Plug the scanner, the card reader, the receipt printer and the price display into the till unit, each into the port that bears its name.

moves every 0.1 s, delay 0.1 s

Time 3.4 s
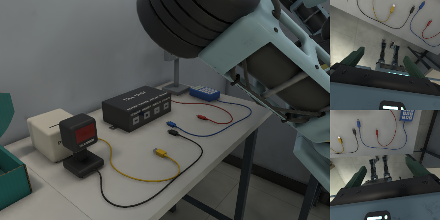C524 R560528467499600500549501587110e617502510 L532527390501600500549499587110e508501321

hold
L498503504
L496509509501501502500
L492518519502502504500
L487526528504503505500
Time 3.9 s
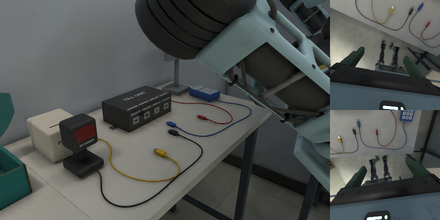C524 R560528467499600500549501587110e617502510 L530530393499600502550499587110e508501322

L484532534505503506500
L483534537505503507500
L483534537505503508500e494509522
L483535536505503508500e494510521
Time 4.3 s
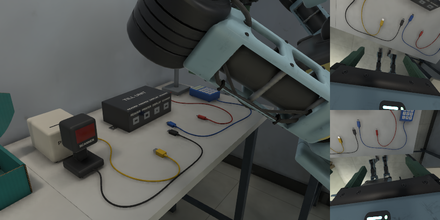C524 R560528467499600500549501587110e617502510 L524544408490599508554499584110e504506331

L484537535505504507500e494513521
L484538534505504507487
L484539533505503507500
L486540532505503507469
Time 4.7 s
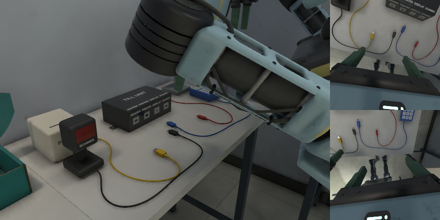C524 R560528467499600500549501587110e617503510 L517561423480597516559499581099e501511341

L487542529505503506500
L487543527504502506471e496519520
L488543525504502506500e497519519
L489543523504502505484e497521517
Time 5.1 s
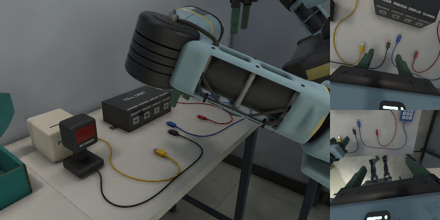C524 R560528467499600500549501587110e617502510 L511579436472593522562500579055e499520350

L491537518503502504500
L494525512502501503500
L497514506502501502500
hold
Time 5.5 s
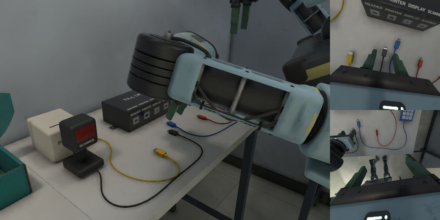C524 R560528467499600500549501587110e617502510 L508593443468591526564500577046e498528357

hold
hold
hold
L500509501500500500495
L500518501500500500488
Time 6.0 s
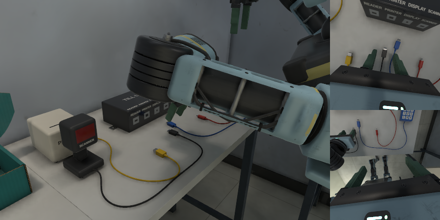C524 R560528467499600500549501587110e617502510 L508594443467591527564500577046e498529357

L500525501
L499528502e499513506
L500524501
L501517501
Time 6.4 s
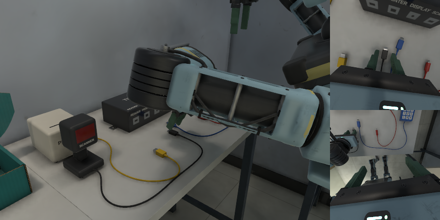C524 R560528467499600500549501587110e617502510 L508604443467591527564500577034e497534359

L500509500
hold
hold
L500500500500500500466
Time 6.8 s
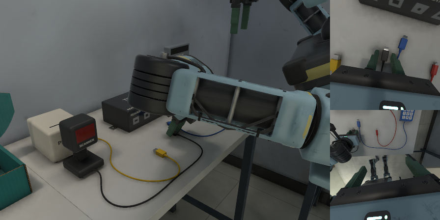C524 R560528467499600500549501587110e617502510 L508609443467591527564500577034e497537359

hold
hold
hold
hold
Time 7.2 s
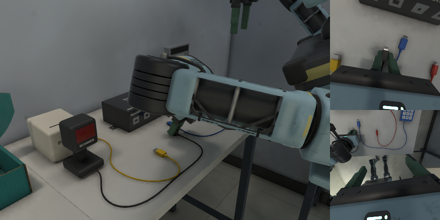C524 R560528467499600500549501587110e617502510 L508609443467591527564500577017e497537359

hold
L501492503
L501484507
L504479519
L508479532e513490528
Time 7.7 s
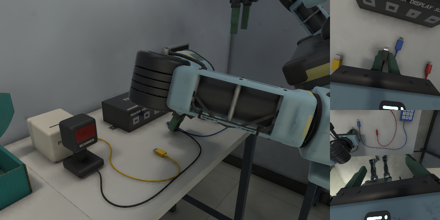C524 R560528467499600500549501587110e617502510 L508604446467591527564500577017e498536360

L512486542e518493537
L514496546
L510501544
L503502538
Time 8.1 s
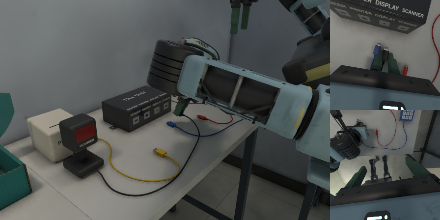C524 R560528467499600500549501587110e617503510 L514600464468591527564500577017e505534375

L495503527
L488503517
L487501511
L490500507
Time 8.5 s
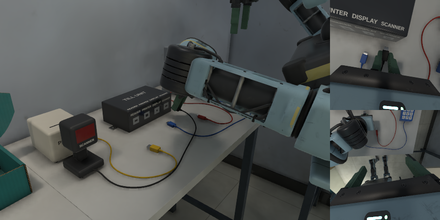C524 R560528467499600500549501587110e617503510 L510601475467591527564500577017e511538386

L495500504
hold
hold
hold
L499500500
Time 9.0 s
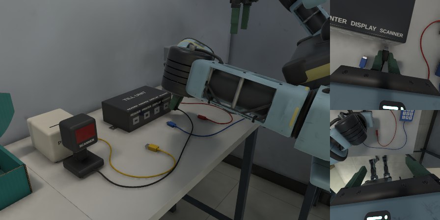C524 R560528467499600500549501587110e617503510 L509601477467590527564500577017e512539386

hold
hold
hold
L498501502e502496501
L496501504e503498503
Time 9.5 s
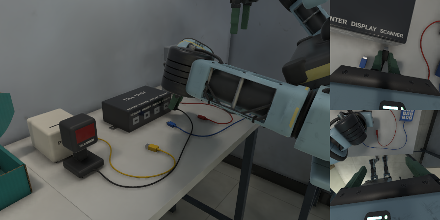C524 R560528467499600500549501587110e617503510 L509601477467590527564500577017e512538387

L495501505
L495501504
L494500505
L493500506501501501500
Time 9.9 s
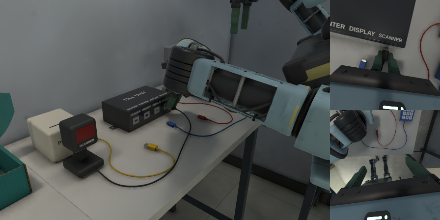C524 R560528467499600500549501587110e617503510 L507601478467590527564500577017e513539388

L492500506
L490500508
hold
hold
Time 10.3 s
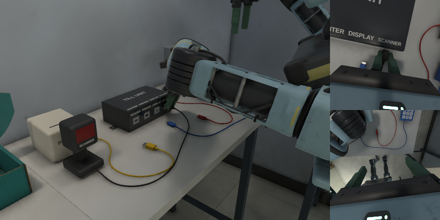C524 R560528467499600500549501587110e617503510 L505601480468591527565500576017e514540389

L494500504502500502500
hold
hold
L496500503
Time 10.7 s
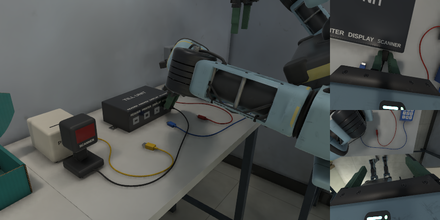C524 R560528467499600500549501587110e617503510 L505601480467591527564500576017e514540389

L498500502501500501500
L500500500501500500500
L501500499
L502500499500500500500
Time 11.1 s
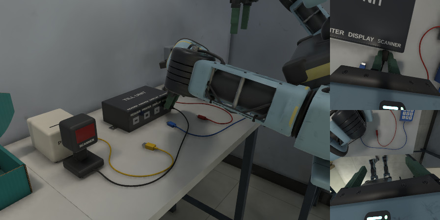C524 R560528467499600500549501587110e617503510 L505601480467590528564500577017e514540389

hold
hold
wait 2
L502500499499500499517
hold
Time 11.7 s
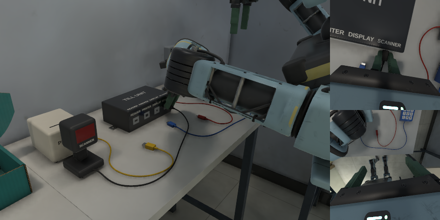C524 R560528467499600500549501587110e617503510 L505601480467590528564500577017e513540388

hold
hold
L500496499
L501489498
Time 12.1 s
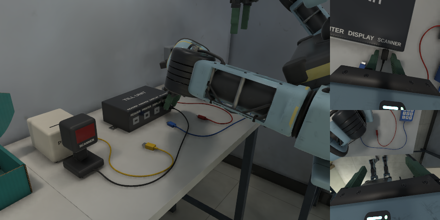C524 R560528467499600500549501587110e617503510 L506601480468591527564500577034e514540389

L503484490500502500504
L504481478500504500500
Re500500500 L503486466500505500507e479483467
L501495459500506500500e477486460
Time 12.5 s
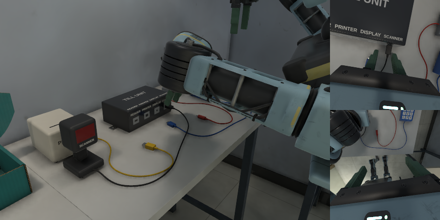C524 R560528467499600500549501587110e617503510 L507594473469590529567500574044e510536383

L500501463500506500500
L500502474499505499500
L500503485499503499500
hold
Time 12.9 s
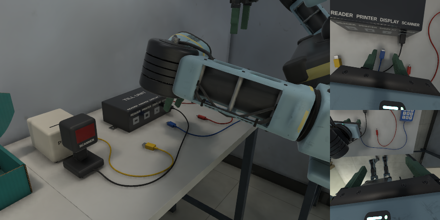C524 R560528467499600500549501587110e617502510 L507594459471591531573500568044e502532369

L500501499
hold
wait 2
L500508500500500500496
L500518500500500500490
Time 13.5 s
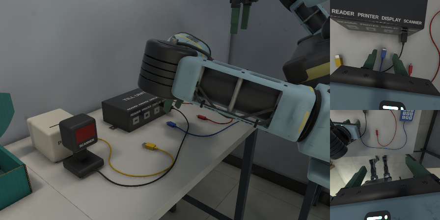C524 R560528467499600500549501587110e617502510 L507594458472591531573500568044e501532368

L500526500
L500528501e500511504
L500524501e501509505
L500516500e500509503
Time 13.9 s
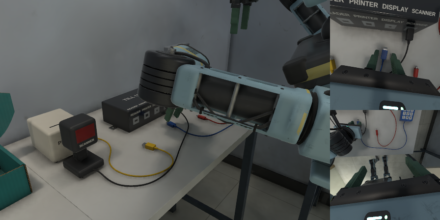C524 R560528467499600500549501587110e617502510 L507604458472591531573500568034e501537369

L500508499
hold
L500499501
L500500501500499500466
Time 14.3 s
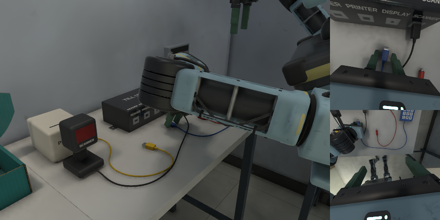C524 R560528467499600500549501587110e617503510 L507609458472591531573500568034e501540369

hold
hold
hold
hold
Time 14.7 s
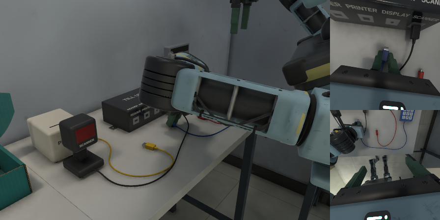C524 R560528467499600500549501587110e617503510 L507609459471591531573500569017e501540370

hold
L499492499
L496483497
L490474491500499500500
L484471483500498500500
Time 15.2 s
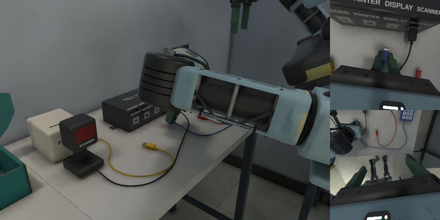C524 R560528467499600500549501587110e617503510 L506604457471591531573500569017e501538368

L476480472500495500500e491487470
L469495465500493500500e490493466
L468505470500493500500
L471510481499494500500
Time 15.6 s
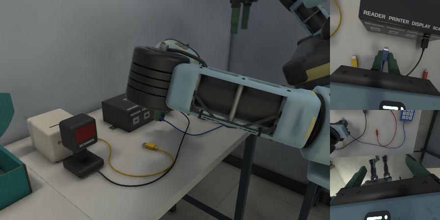C524 R560528467499600500549501587110e617503510 L494597445469590529567500574017e497533356

L477511495
L483509506
L488505510
L491501508
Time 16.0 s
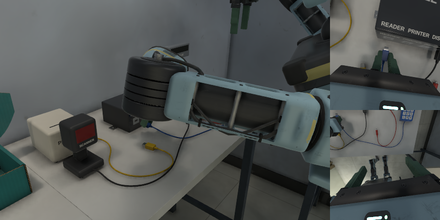C524 R560528467499600500549501587110e617503510 L485601444468591527564500577017e495536353

L495499505
hold
hold
L500500500
hold
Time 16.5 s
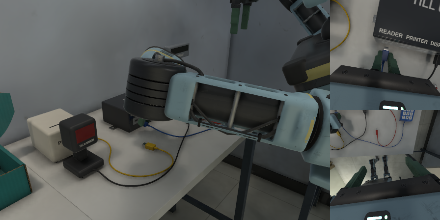C524 R560528467499600500549501587110e617503510 L483601446467591527564500577017e496537355

hold
L497499501
L495499503
L495499504
L495500504
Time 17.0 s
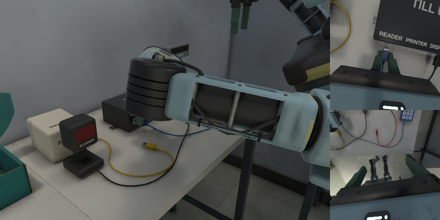C524 R560528467499600500549501587110e617503510 L481601447467591527564500577017e496538356

L495500505501500500500
L494500506501500501500
L492500506e502497506
L491500507501500502500e502497505
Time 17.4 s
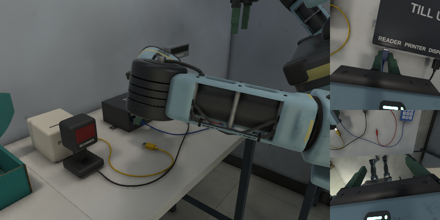C524 R560528467499600500549501587110e617503510 L480601448468591527564500577017e497537357

L491500507502500502500
hold
hold
L496500503
L498500501501500501500
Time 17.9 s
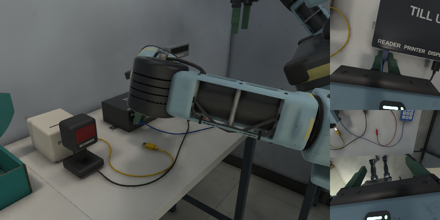C524 R560528467499600500549501587110e617502510 L479601449467591527564500577017e497537358

L500500500501500500500
L501500499500500500500
hold
L501500499
hold
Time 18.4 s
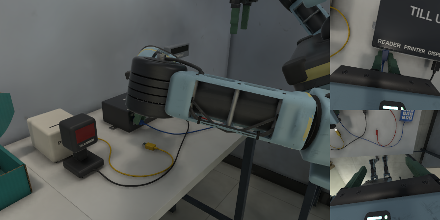C524 R560528467499600500549501587110e617502510 L479601449467590527564500577017e496537357

hold
hold
L501500499500500499517
hold
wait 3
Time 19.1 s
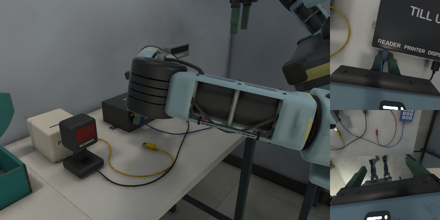C524 R560528467499600500549501587110e617502510 L479601449467590528564500577017e496537357

hold
hold
hold
L501497499
L502491498
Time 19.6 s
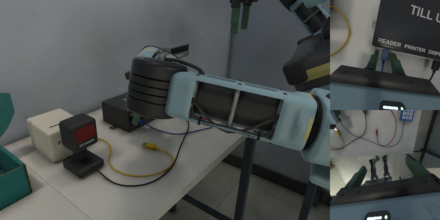C524 R560528467499600500549501587110e617502510 L479601449468591527564500577034e496537357

L505485493500499500500
L509480484500497500503
L512483473500494500507
L514493463500492500500e497487473
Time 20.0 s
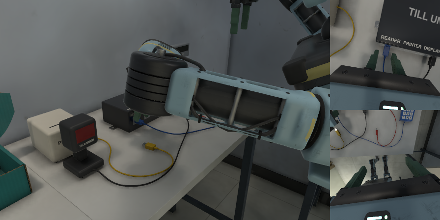C524 R560528467499600500549501587110e617502510 L482595445467591527562500578037e496534353

L514502460500490500504e497492472
L514503461500490500500
L512503467499492500500
L508502478499495500500
